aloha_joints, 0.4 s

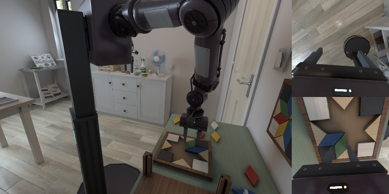R joints 44 89 -92 114 -45 -18 -108, 263 -404 41, 0 0 -100, -57 82 0, 42. L joints -11 108 0 128 -69 7 131, 339 365 244, 0 0 -100, 0 -100 0, 110. Torso joints 836. Base. Camera -201 -740 442, 51 79 -34, 84 -54 1
[-0.198, 1.893, -0.007, 2.233, -1.208, 0.120, 2.286, 1.00, 0.771, 1.558, -1.599, 1.982, -0.786, -0.306, -1.878, 0.38, 0.836, 0.000, 0.000, 0.000]

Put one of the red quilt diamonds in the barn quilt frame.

[-0.204, 1.895, -0.003, 2.231, -1.207, 0.122, 2.286, 1.00, 0.844, 1.430, -1.501, 1.905, -0.969, -0.289, -1.658, 0.47, 0.836, 0.000, 0.000, 0.000]
